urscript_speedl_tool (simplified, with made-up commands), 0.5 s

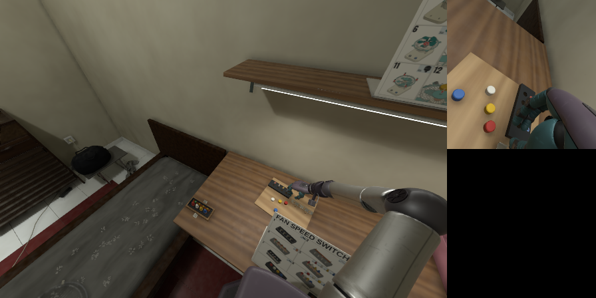R 414 804 450, 4 100 4, -66 0 75, 16, tips 15 31 125, 24 62 125, 7 63 125, -10 40 66, -22 39 60. Base. Camera 896, 0 69 73, 100 0 0

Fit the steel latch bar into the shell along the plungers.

speedl(in_tool([-0.027, -0.090, 0.070, -0.01, -0.01, -0.20]), a=5)
rq_move(213)
set_thumb([0.000, 0.000, 0.000])
set_index([0.000, 0.000, 0.000])
set_middle([0.000, 0.000, 0.000])
set_ring([0.000, 0.000, 0.000])
set_little([0.000, 0.000, 0.000])
set_base([0.000, 0.000, 0.000])
